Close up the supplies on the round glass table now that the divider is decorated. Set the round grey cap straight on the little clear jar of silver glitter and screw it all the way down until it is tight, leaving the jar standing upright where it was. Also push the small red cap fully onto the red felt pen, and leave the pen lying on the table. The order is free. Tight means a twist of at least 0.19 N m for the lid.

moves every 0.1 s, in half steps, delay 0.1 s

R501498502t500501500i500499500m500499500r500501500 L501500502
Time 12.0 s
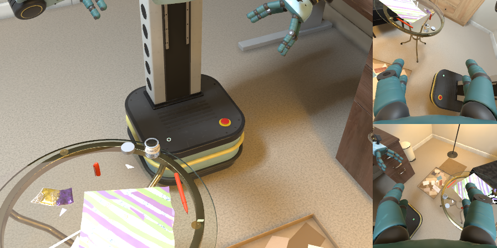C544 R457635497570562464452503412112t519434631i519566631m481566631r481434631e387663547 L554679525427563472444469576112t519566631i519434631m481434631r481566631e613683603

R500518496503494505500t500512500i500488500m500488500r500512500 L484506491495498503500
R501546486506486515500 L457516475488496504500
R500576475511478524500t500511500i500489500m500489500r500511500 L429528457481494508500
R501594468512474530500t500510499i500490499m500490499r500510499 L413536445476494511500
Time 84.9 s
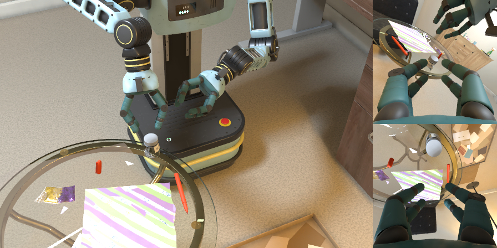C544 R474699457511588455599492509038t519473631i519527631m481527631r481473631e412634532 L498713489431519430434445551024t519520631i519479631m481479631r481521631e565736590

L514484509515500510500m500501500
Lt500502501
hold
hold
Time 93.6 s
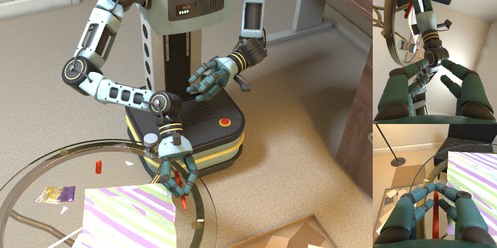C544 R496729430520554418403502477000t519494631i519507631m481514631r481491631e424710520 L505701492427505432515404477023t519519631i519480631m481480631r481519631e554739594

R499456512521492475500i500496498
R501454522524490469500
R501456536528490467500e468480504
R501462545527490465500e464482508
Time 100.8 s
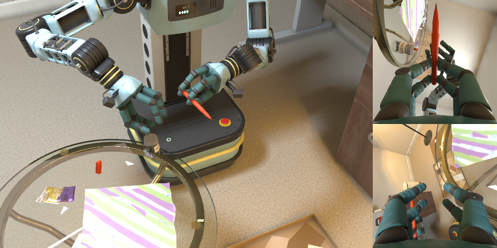C544 R476703463566565463430571501031t519476631i519524631m481523631r481476631e391689538 L499700487422505437508402482003t519509629i519490631m481489630r481509630e561734586

R436510498492516543500 L505494502473526471500
R436510500492516541500 L504494503473528471500
R436512498491518541500 L505494502473528471500
R437512497492518543500 L505494502473528471500
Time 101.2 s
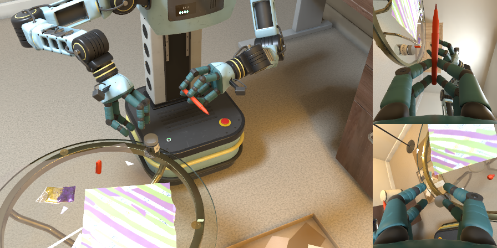C544 R465705462544577454415552505031t519477631i519524631m481523631r481476631e389682540 L499700487414511449489401498003t519509629i519490631m481489630r481509630e568730580

R437512497492518543500 L505494502473526471500
R437512497492516543500 L504492503473526471500
R436514496492516543500 L504494503473526471500
R438518495492516543500 L503492501473528471500
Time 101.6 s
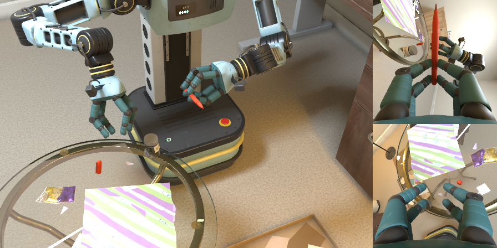C544 R453708461518582446405529512031t519477631i519524631m481523631r481476631e388681540 L500699488410519461473405517003t519509629i519490631m481489630r481509630e572724574

R442522493493518542500 L504492503473528471500
R451530490493516538500 L502492504473528471500
R466534487493514533500 L502494504473526471500
R480538484495508521500 L502492504473526471500t500479489i500537473m500536474
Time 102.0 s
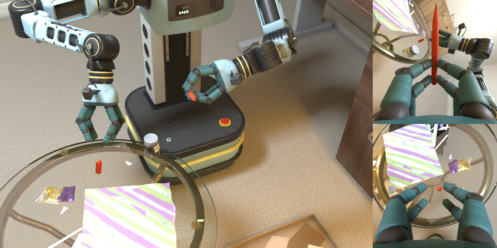C544 R442713458491581441403505522031t519476631i519524631m481523631r481476631e389670539 L500698488408530474461417540003t519509629i519490631m481489630r481509630e574715567

R490538481497504511500 L504492503473526471500e496458471
R495528487 L504492503473526471500
L501492502473526471500
L501492502473526471500
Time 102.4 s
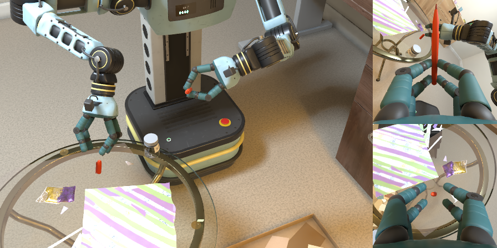C544 R441718455486579441403500524031t519476631i519524631m481523631r481476631e391662537 L501698488411541481456430556003t519509630i519490631m481489630r481509630e574710563

L502492504475526470500
L502492504475526470500
L502492504473526471500
L502494504475524475500
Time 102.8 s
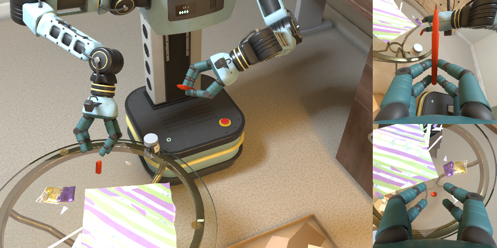C544 R441719455486579441403500524031t519476631i519524631m481523631r481476631e391662537 L501697488417554488456448573003t519509630i519490631m481489630r481509630e573702559

L502494504479522477500
L502496504487514484500
L501496502
hold
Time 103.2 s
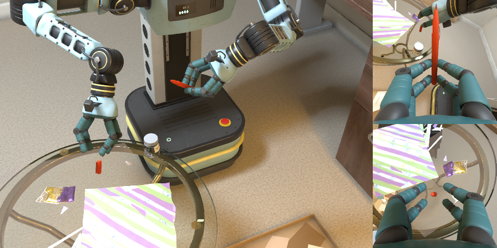C544 R441719455486579441403500524031t519476631i519524631m481523631r481476631e391662537 L501696489423563491459462583003t519509630i519490631m481489630r481509630e572696557

hold
hold
R504510498500500509500e517474484
R508520493499500519500e526482468
R512528489498500526500e529504457
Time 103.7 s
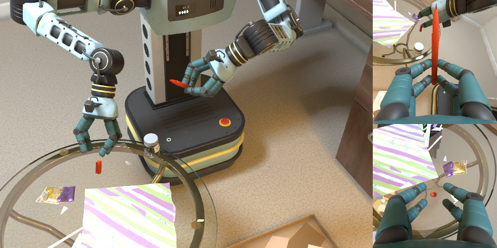C544 R441719455484579441403498524031t519476631i519524631m481523631r481476631e392661537 L501696489423563491459463583003t519509630i519490631m481489630r481509630e572695556

R511530487497500524500e525534457
R505528488496500518500e519536467
R500526487e514530476 Lt500480490i500537472r500467478
R495524487498500505500e507518487
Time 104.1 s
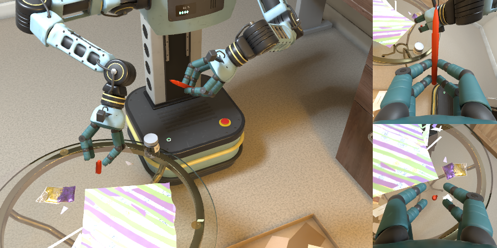C544 R442725453473575440404485524031t519476631i519524631m481523631r481476631e397664530 L501696488423563491459462583003t519509630i519490631m481489630r481509630e572695556

R494524485e506512490
R495518491
R498508496
hold
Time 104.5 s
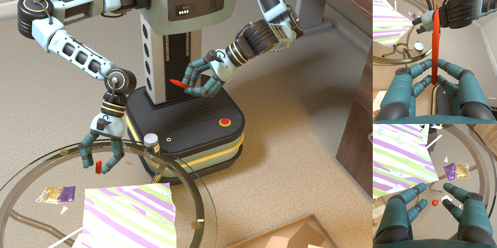C544 R441729450472575440404483524031t519476631i519524631m481523631r481476631e398666528 L501696488423563491459462583003t519510630i519490631m481489630r481509630e572695556

hold
Rm500492500r500508500
Rm500486496r500514496
Rm500486496r500514496
Rm500486495r500514495
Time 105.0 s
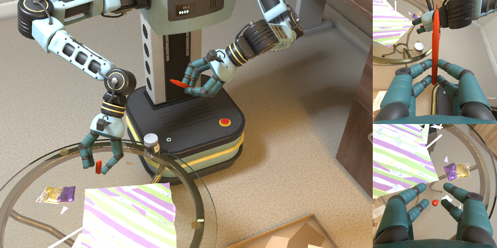C544 R441729450472575439404484524031t519476631i519524631m481518631r481482631e398666528 L501696488423563491459462583003t519510630i519490631m481489630r481509630e572695556

Rm500486494r500514494
hold
Rm500487494r500513494
hold
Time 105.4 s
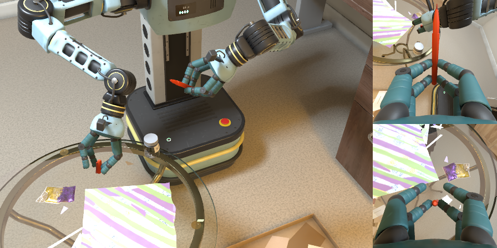C544 R441729450472575439404484524031t519476631i519524631m481512629r481488629e398666528 L501696488423563491459462583003t519510630i519490631m481489630r481509630e572695556

hold
R500476500502494492500
R501452502508488485500
R506426503512482475500
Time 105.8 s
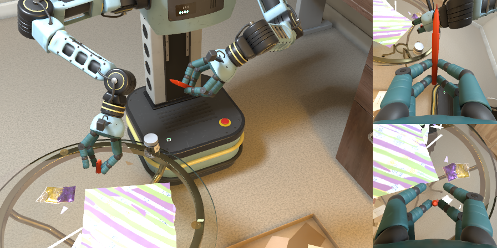C544 R441728450473575440404484523031t519476631i519524631m481512629r481488628e397666528 L501696488423563491459462583003t519510630i519490631m481489630r481509630e572695556

R515412508515478469500
R532410512516474466500
R545414516516472466500
R555418518516472466500
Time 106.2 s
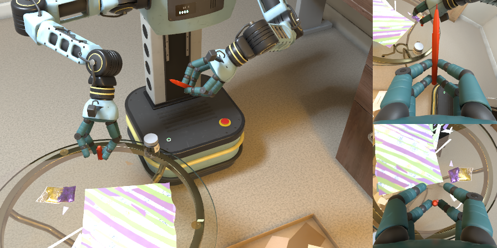C544 R444715451494583444401499511031t519477631i519524631m481512629r481488628e392669534 L501696488423563491459462583003t519510630i519490631m481489630r481509630e572695556

R557420517518474465500
R560422518518474465500
R560422518518474465500 Lm500536473r500468478
R561422520518472465500
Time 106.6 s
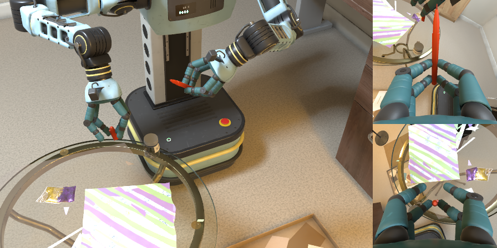C544 R454701454519587454402519496031t519477631i519524631m481512629r481488628e392666535 L501696488423563491459462583003t519510630i519490631m481489630r481509630e572695556

R559422521518472465500
R559422521518472465500
R561424520518472465500
R560424518519474463500
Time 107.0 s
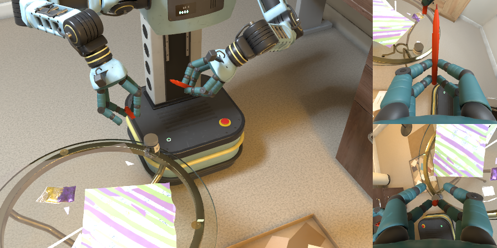C544 R464688457543584468410539483031t519477631i519524631m481512629r481488628e395661533 L501696488423563491459462583003t519510630i519490631m481489630r481509630e572695556

R560426518517474464500
R558430519516474466500
R556438520515476469500
R548460522512482475500
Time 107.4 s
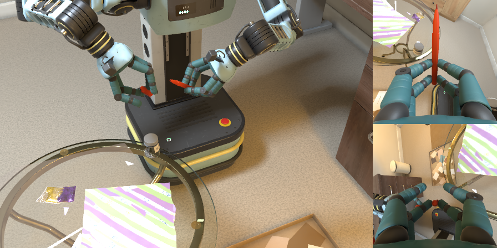C544 R475675461563576485423559475031t519477631i519524631m481512629r481488628e399656529 L501696488423563491459462583003t519510630i519490631m481489630r481509630e572695556

R536484521508488485500
R520498516504494491500
hold
R503500505
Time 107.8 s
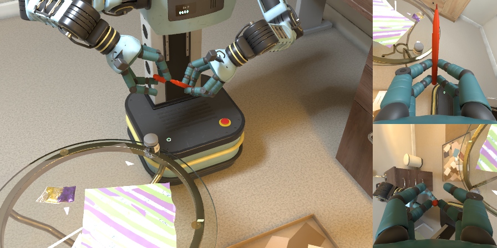C544 R482671464572569495433569473031t519477631i519524631m481512629r481488628e401655527 L501696488423563491459462583003t519510630i519490631m481489630r481509630e572695556

R502498504
hold
hold
hold
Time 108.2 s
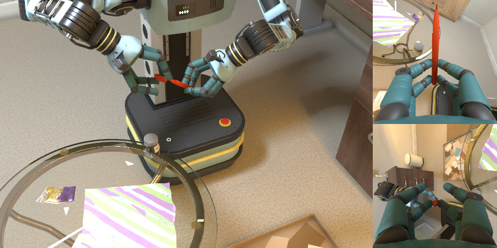C544 R483671464573568496433570473031t519477631i519524631m481512629r481488628e401655527 L501696488423563491459462583003t519510630i519490631m481489630r481509630e572695556

hold
hold
hold
hold
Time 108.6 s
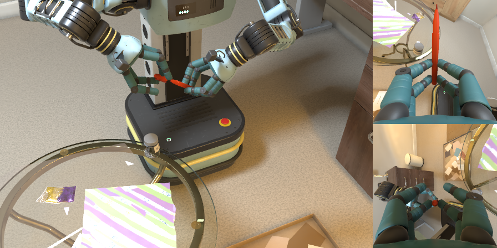C544 R482671464573568496433570473031t519477631i519524631m481512629r481488628e401655527 L501696488423563491459462583003t519510630i519490631m481489630r481509630e572695556

hold
hold
hold
hold
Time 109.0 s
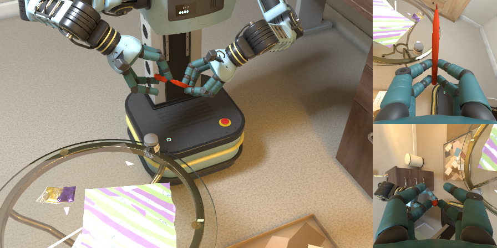C544 R482671464573568496433570473031t519477631i519524631m481512629r481488628e401655527 L501696488423563491459462583003t519510630i519490631m481489630r481509630e572695556

hold
hold
hold
hold
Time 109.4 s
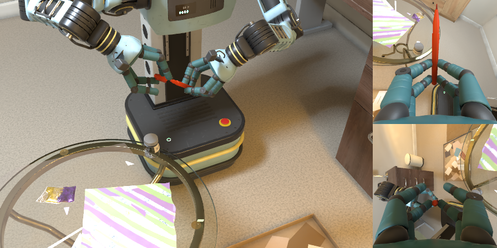C544 R482671464573568496433570473031t519477631i519524631m481512629r481488628e401655527 L501696488423563491459462583003t519510630i519490631m481489630r481509630e572695556

hold
hold
hold
R505502509496502502500
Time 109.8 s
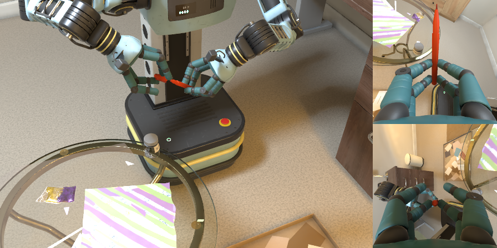C544 R482671464573568496433570473031t519477631i519524631m481512629r481488628e401655527 L501696488423563491459462583003t519510630i519490631m481489630r481509630e572695556

R509508516494504501500
R512514523
R515518524496502500500
R519522522
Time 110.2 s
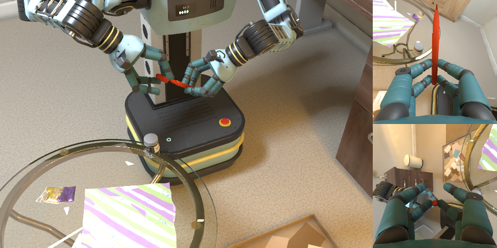C544 R484672466573568493433569472031t519477631i519524631m481512629r481488628e400656529 L501696488423563491459462583003t519510630i519490631m481489630r481509630e572695556

R521524523
R519524522
R516520521 Lt500480491i500537471m500536472r500468479
R514516517
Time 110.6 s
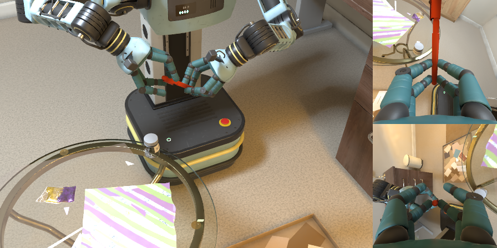C544 R487677470573568492433568472031t519477631i519524631m481512629r481488628e398658530 L501696488423563491459462583003t519510630i519490631m481489630r481509630e572695556

R512512514
R508510511
R507508510
R507508510 Lt500479489i500535473m500535474r500466477
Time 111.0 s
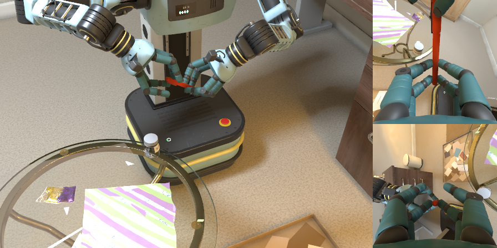C544 R489679472573568492433568472031t519477631i519524631m481512629r481488628e397659530 L501696489423563491459462583003t518511631i519491630m481491629r481510631e572695556

R510510510
hold
hold
hold
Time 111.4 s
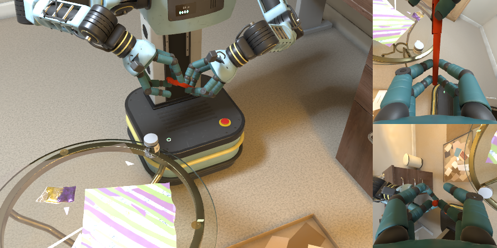C544 R489680472573568492433568472031t519477631i519524631m481512628r481489628e397659530 L501697489423563491459462583003t518511631i519492629m481491629r481510631e572695557

R502502504
R500498500
R496494497
R495492496
Lt500478488i500534474m500534475
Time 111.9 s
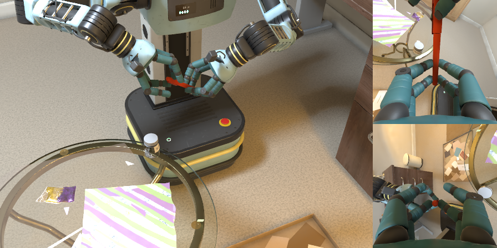C544 R489679472573568492433568472031t519477631i519524631m481512628r481488628e397659530 L501697489423563491459462583003t518511631i519492629m481491629r481510631e572695556

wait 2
Rm500490496r500510496
Rm500497499r500503499
Rt500499500i500501500m500501500r500499500
R499496503m500502500r500498500
R492492515497500499500 L501498502502498504500
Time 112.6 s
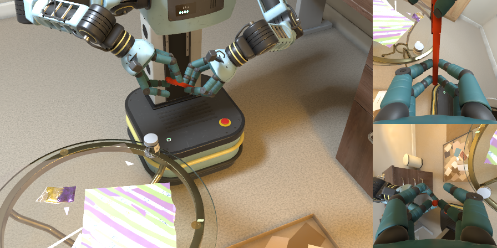C544 R489679472573568492433568472031t519476631i519524631m481513629r481487629e397659530 L501696488423563491459462583003t518511631i519491629m481491629r481510631e572695556

R486486525496498500500 L501496502504494507500
R492484523490494499500 L503492501510486515500
R505482509486490499500t500501500i500499500m500506501r500494501 L503488501516480521500
R515484494484488495500m500508502r500493502 L504486498520476528500i500534475m500534476r500466476
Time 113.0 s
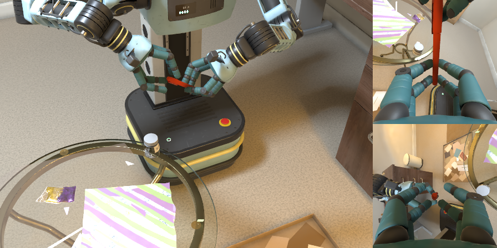C544 R487677474573568491433568469033t519476631i519524631m481514629r481486628e395660532 L501696488421560490458459581003t518511631i519492629m481491629r481510631e572696557

R522488486483488493500m500508502r500492502 L503488496522474529500
R523490483485488490500 L503486496522474529500
R525492482487488489500m500503501 L502486499522474529500e500538516
R525494482491488487500r500498501 L502486499522474529500e499540519
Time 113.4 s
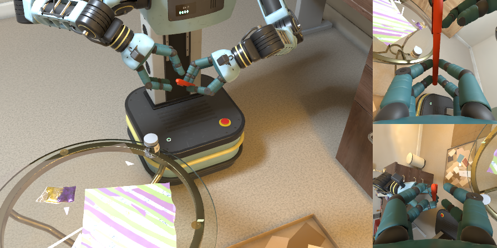C544 R490675472576564490438567458031t519477631i519524631m481522631r481479630e397659531 L501693487414549484455442568003t518511631i519492629m481491629r481510631e574701559

R525496482492488486500 L502486499522472529500e497540520
R524498485496490484500m500501500 L502486499522472529500
R522500486498492483500 L502486499522474529500
R520502487501494481500 L502486499521474530500
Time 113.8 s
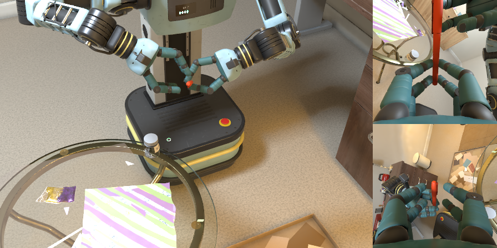C544 R494674469582557493447569451031t519477631i519524631m481523631r481477631e399658528 L501691486410536475456426551003t518511631i519492629m481491629r481510631e574708563

R521504489503496480500 L500486500521474530500
R519504490506498481500 L502486499521474530500
R518506491508500482500 L500486500522474529500
R516506491510500481500 L501486497522474529500i500533476m500533476r500465475
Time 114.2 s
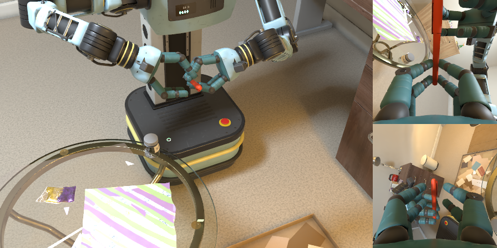C544 R498675466588548497457575451031t519477631i519524631m481523631r481477631e401660526 L501688486410524465464413534003t518511631i519492629m481491629r481510631e574714567

R514508492513502482500 L499486498522474529500
R513508495516504483500 L499486498522474529500
R512508496517508486500 L500484500522472529500
R511508499518510488500 L500484500522472529500
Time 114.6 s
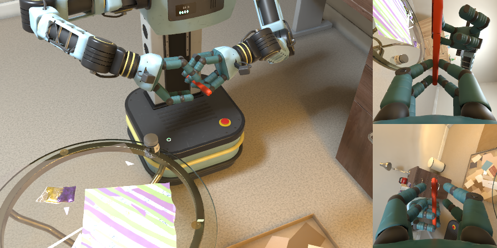C544 R501676465592538499465583457031t519477631i519524631m481524631r481477631e402661525 L501686485413515453475404516003t518511631i519492629m481491629r481510631e573719570

R509510500521512489500 L500484500522472529500
R507510501522514490500 L499486498521474530500e471526518
R507510501523516492500 L499486498521474530500e464526517
R507508505525518496500 L499484498522474529500
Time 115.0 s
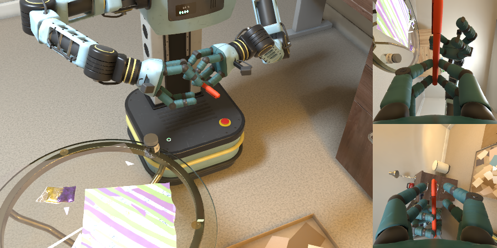C544 R502678464595532497469590470031t519477631i519524631m481523631r481477631e401663525 L501683484420508441491400500003t518511631i519492629m481491629r481510631e570724574

R509508509526518497500 L500484500522474529500
R510508510525520500500 L500484500520474525500
R512508514522518502500 L500486500518476525500
R514508517515514503500 L500490500514482517500t501477487i500533477m500533477
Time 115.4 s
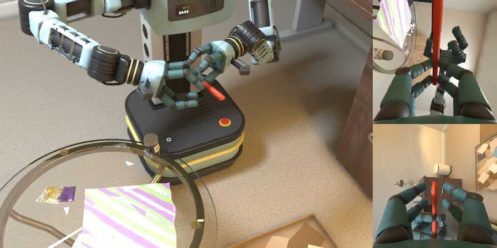C544 R504679465595531492468594488031t519477631i519524631m481523631r481477631e400663526 L501681483429503430509401486003t518511631i519492629m481491629r481510631e563728576

R516506521511510503500 L500492500508488511500e486504503
R519506526
R520508528 L501498502501498502500
R514504522
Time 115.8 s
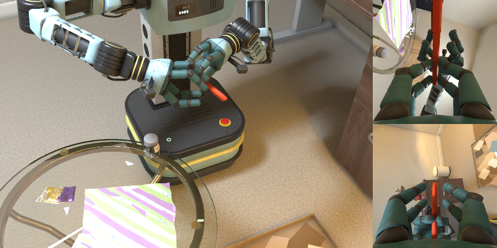C544 R506681467593533487466594498031t519477631i519524631m481523631r481477631e399663527 L501679483435502424519404481003t519510630i519491630m481491629r481510631e559729577

hold
R503500505 L501498502
hold
hold
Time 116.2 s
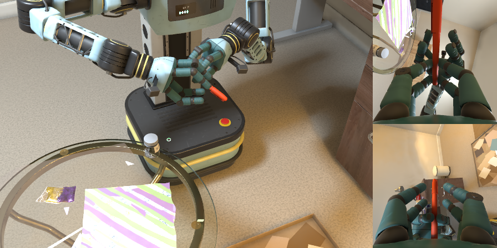C544 R508682470593533487466594498031t519477631i519524631m481523631r481477631e399663527 L501679483435502424519404481003t519510630i519491630m481491629r481510631e559729577

R502498504
R503496505
hold
hold
Lt499477487m500533478r500464474
